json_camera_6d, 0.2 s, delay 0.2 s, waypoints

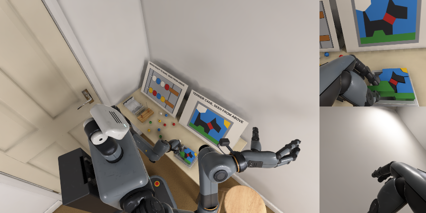R 375 101 596, 65 -58 50, 74 31 -59, 96, tips 17 -13 122, 29 106 123, 6 107 125, -18 107 121. L 128 299 1201, 38 73 57, -31 68 -66, 0, tips 17 -34 123, 24 -57 125, 6 -45 63, -14 -43 57. Base. Camera 1249, -9 -58 -81
{"right": {"position": [0.375, 0.101, 0.596], "rotation": [-0.187, -0.753, -0.631, 0.741, 0.314, -0.594], "gripper": 0.096, "thumb": [0.017, -0.013, 0.122], "index": [0.029, 0.106, 0.123], "middle": [0.006, 0.107, 0.125], "ring": [-0.018, 0.107, 0.121]}, "left": {"position": [0.128, 0.299, 1.201], "rotation": [0.871, -0.074, -0.487, -0.313, 0.680, -0.663], "gripper": 0.000, "thumb": [0.017, -0.034, 0.123], "index": [0.024, -0.057, 0.125], "middle": [0.006, -0.045, 0.063], "ring": [-0.014, -0.043, 0.057]}, "base": [0.000, 0.000, 0.000]}

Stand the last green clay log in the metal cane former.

{"right": {"position": [0.375, 0.101, 0.596], "rotation": [-0.187, -0.753, -0.631, 0.741, 0.314, -0.594], "gripper": 0.096, "thumb": [0.017, -0.013, 0.122], "index": [0.029, 0.106, 0.124], "middle": [0.006, 0.107, 0.125], "ring": [-0.018, 0.107, 0.121]}, "left": {"position": [0.127, 0.305, 1.203], "rotation": [0.841, -0.070, -0.536, -0.339, 0.704, -0.624], "gripper": 0.000, "thumb": [0.020, -0.044, 0.120], "index": [0.023, -0.046, 0.120], "middle": [0.006, -0.045, 0.064], "ring": [-0.013, -0.043, 0.056]}, "base": [0.000, 0.000, -0.001]}
